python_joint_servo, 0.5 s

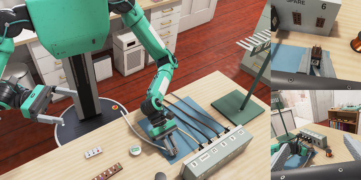R joints 18 39 -14 130 -105 43 -18, 527 -134 325, 55 83 -7, 83 -55 4, 110. L joints 26 30 -44 100 -6 -65 -122, 677 212 33, 82 11 -56, 13 -99 -1, 18. Torso joints 616. Camera 1031 -127 840, -65 30 -70, 42 91 0
right.servo_j([0.318, 0.682, -0.241, 2.261, -1.831, 0.744, -0.323])
right.gripper.move(0.110)
left.servo_j([0.461, 0.519, -0.776, 1.749, -0.102, -1.136, -2.131])
left.gripper.move(0.018)
torso.move(0.616)

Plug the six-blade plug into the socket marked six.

right.servo_j([0.319, 0.681, -0.242, 2.259, -1.831, 0.745, -0.324])
left.servo_j([0.465, 0.508, -0.779, 1.705, -0.129, -1.091, -2.116])
left.gripper.move(0.013)
